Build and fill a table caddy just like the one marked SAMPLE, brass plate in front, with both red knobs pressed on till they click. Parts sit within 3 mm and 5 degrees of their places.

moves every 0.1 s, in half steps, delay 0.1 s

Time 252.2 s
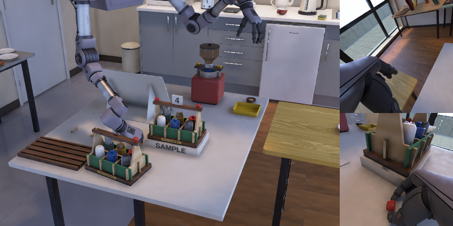C525 R454731649498590544599508488009t515529624i522563626m505543575r489540566l473538560e399632678 L591615700483598495440493580096t515512623i526395624m505394625r484394622l460398603e532612762

Ri499490497m500500497
R500500500497500501500t501511497i499490497m500500497r500500497
R500496500487494500500m500500497r500500497l500500498
R499494502474488498500t502510498m500500497l500500498
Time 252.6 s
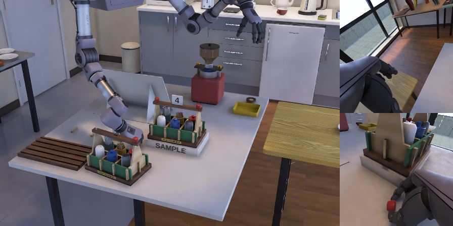C525 R454731649497591542599509488007t514531624i522562625m505543571r489540563l473538557e399632679 L591615700483598495440493580096t515512623i526395624m505394625r484394622l460398603e532612762

R498494504471484496500m500500497r500500497l500500498
R499492502469484495500t503510498m500500497l500500498
R500494500469484495500
R496496503470484493500m500500497r500501497l500501498
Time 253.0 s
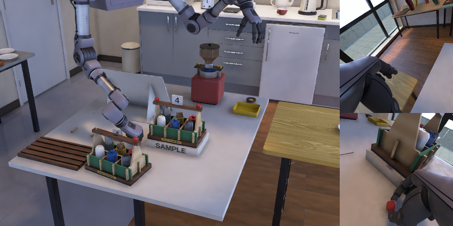C525 R454730648496598520600504498007t514531624i522562625m505544567r489540559l473538554e395633687 L591615700483598495440493580096t515512623i526395624m505394625r484394622l460398603e532612762

R496498503470484493500
R496498503470484493500
R496498503469484491500m500501498r500501499l500501498
R495500502470484489500
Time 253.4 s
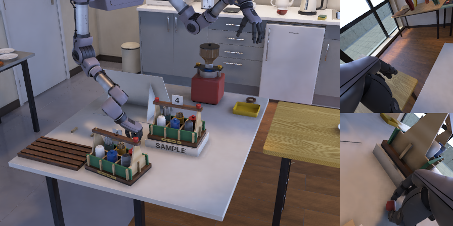C525 R454729648500600498599500510007t514531624i522562625m505544564r488541557l473539553e392633695 L591615700483598495440493580096t515512623i526395624m505394625r484394622l460398603e532612762

R495500502470484489500
R496500503471484487500
R496502503472484488500
R493502501472486488500
